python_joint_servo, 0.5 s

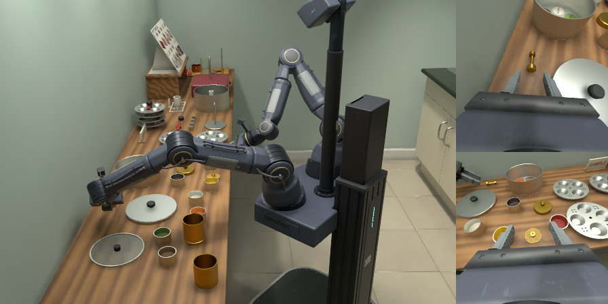R joints -15 48 31 131 30 -53 130, 413 100 110, 70 51 -50, 59 -81 0, 76. L joints 54 53 6 49 34 69 72, 551 559 44, 58 -50 -65, -65 -76 1, 48. Torso joints 468. Base. Camera -790 1336 949, 62 -66 -43, -74 -67 -3
right.servo_j([-0.262, 0.831, 0.535, 2.290, 0.525, -0.925, 2.267])
right.gripper.move(0.076)
left.servo_j([0.938, 0.931, 0.110, 0.864, 0.602, 1.202, 1.255])
left.gripper.move(0.048)
torso.move(0.468)
base.move(0.000, 0.000, 0.000)

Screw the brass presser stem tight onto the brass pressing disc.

right.servo_j([-0.251, 0.981, 0.495, 2.250, 0.418, -1.009, 2.295])
left.servo_j([0.940, 0.929, 0.112, 0.867, 0.603, 1.199, 1.251])
